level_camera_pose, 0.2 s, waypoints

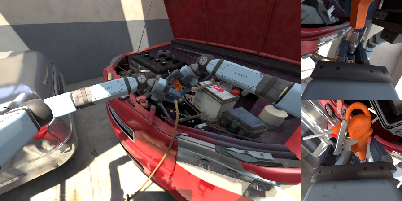R 121 310 555, -68 72 14, 67 69 -29, 91. L 115 320 467, 91 38 -17, 37 -93 -5, 22. Camera 571, 0 58 81, 100 0 0
R530578389432572514567569471091 L529580367591538483537407495022

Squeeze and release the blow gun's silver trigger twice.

R530578389432572514567569471094 L529580367591537483537407495000
